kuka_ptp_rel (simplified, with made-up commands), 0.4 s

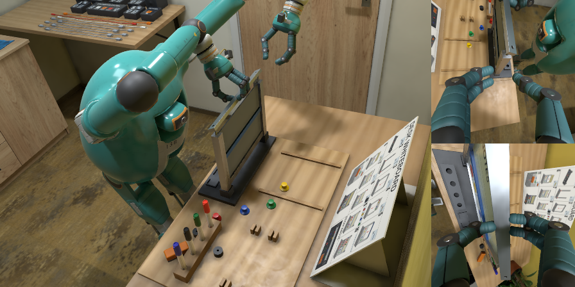R joints 143 45 -76 116 99 -91 101, 400 19 297, 49 2 -87, 87 1 49, 18, tips 0 -19 129, 12 16 130, -12 16 130. L joints 135 90 -96 94 -28 91 -149, 422 229 322, -20 -60 -77, -98 12 16, 32, tips 0 25 145, 12 -24 146, -12 -24 146. Torso joints 431. Base. Camera 901 -824 980, -45 61 -65, 86 48 -14

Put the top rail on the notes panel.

R: PTP_REL {A1 -0.48, A2 -0.11, A3 -0.29, A4 0.60, A5 -0.61, A6 0.36, A7 0.56}
R: GRIP(3.8)
L: GRIP(31.8)
